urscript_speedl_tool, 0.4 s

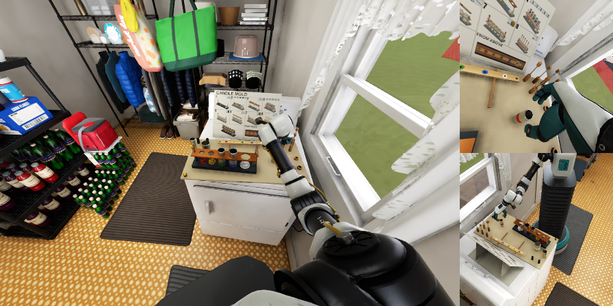R 243 518 597, 1 100 0, 55 0 83, 52, tips 15 13 124, 24 80 125, 7 80 125, -10 40 66, -21 39 60. Base. Head -26 43. Camera 1558, 0 69 73, 100 0 0

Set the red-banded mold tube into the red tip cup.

speedl(in_tool([-0.002, 0.000, 0.049, 0.00, 0.00, 0.00]), a=5)
rq_move(143)
set_thumb([0.000, 0.013, 0.000])
set_index([0.000, -0.014, 0.000])
set_middle([0.000, -0.010, 0.000])
set_ring([0.000, 0.000, 0.000])
set_little([0.000, 0.000, 0.000])
set_base([0.000, 0.000, 0.000])
set_head([0.00, 0.00])
